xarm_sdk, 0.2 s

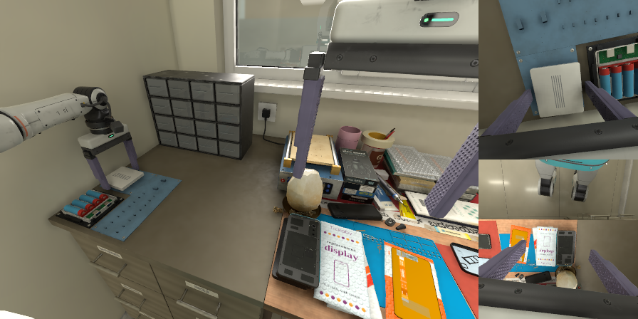R 372 -2 287, 0 0 -100, 0 100 0, 128. L 442 645 26, 0 0 -100, -100 -9 0, 108. Base. Camera 149 41 430, 75 39 -53, 46 -89 0
right.set_servo_cartesian([372.3, -2.1, 286.6, -180.0, 0.0, -180.0])
right.set_gripper_position(850)
left.set_servo_cartesian([442.3, 644.8, 25.7, 179.8, 0.0, -84.6])
left.set_gripper_position(716)
base.move(0.0, 0.0, 0.0)

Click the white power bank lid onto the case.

left.set_servo_cartesian([442.1, 644.3, 24.4, 179.9, 0.0, -84.6])
left.set_gripper_position(546)
base.move(-0.1, 0.0, 0.0)
